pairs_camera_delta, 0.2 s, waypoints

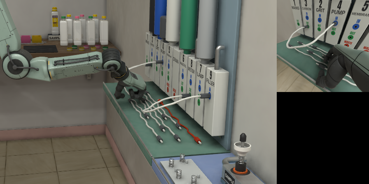R -41 25 1917, -21 73 65, 92 -9 39, 20, tips 22 29 129, 23 83 131, 8 53 89, -14 48 79. Camera 552, 2 -96 -26

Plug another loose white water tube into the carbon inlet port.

position x=-6 y=+12 z=+2 rotation rx=+0.0 ry=+0.1 rz=-0.1 grip=-1 thumb thumb_x=+0 thumb_y=+0 thumb_z=+0 index index_x=+0 index_y=-1 index_z=+0 middle middle_x=+0 middle_y=+0 middle_z=+0 ring ring_x=+0 ring_y=+0 ring_z=+0
